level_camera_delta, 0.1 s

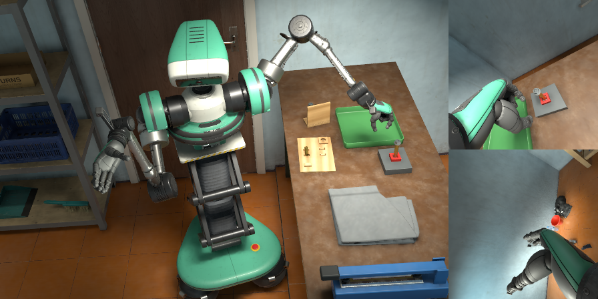R -428 1009 1064, 47 -17 -87, -78 39 -50, 96, tips 15 -12 123, 21 106 124, 4 106 125, -13 107 122, -28 104 102. L 501 1377 1600, 2 100 -2, -98 2 -21, 21, tips 15 -22 124, 15 -73 126, 6 -43 74, -10 -41 66, -21 -39 59. Base. Camera 1574, -7 67 74, 100 10 0

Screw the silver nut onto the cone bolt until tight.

R501500500500500500500t500500500 L476488503500500501501t500500500i500500500m500500500r500500500l500500500 B500500500
